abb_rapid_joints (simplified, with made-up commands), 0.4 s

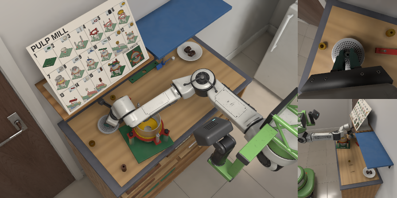R joints 11 91 -109 87 69 -55 -124, 960 295 85, 38 21 -90, 49 -87 0, 19. Torso joints 395. Base. Camera 341 601 1359, 39 -36 -85, -68 -74 0
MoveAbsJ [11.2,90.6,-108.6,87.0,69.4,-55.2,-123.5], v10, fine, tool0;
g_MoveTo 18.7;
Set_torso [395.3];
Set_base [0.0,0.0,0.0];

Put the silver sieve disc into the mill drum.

MoveAbsJ [16.4,98.4,-102.9,105.1,71.2,-63.3,-113.6], v300, fine, tool0;
g_MoveTo 0.0;
Set_torso [401.3];
